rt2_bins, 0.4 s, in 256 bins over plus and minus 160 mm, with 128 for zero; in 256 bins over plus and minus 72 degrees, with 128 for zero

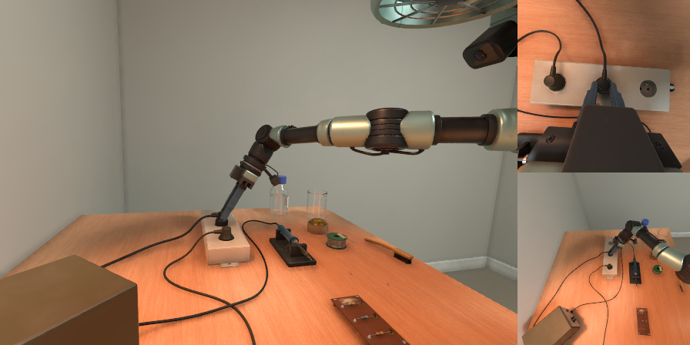R 460 553 71, 1 50 -87, 100 -1 0, 21. Camera -258 650 291, 96 -26 -14, -25 -97 3

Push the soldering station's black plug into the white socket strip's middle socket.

0 127 128 114 128 128 128 255
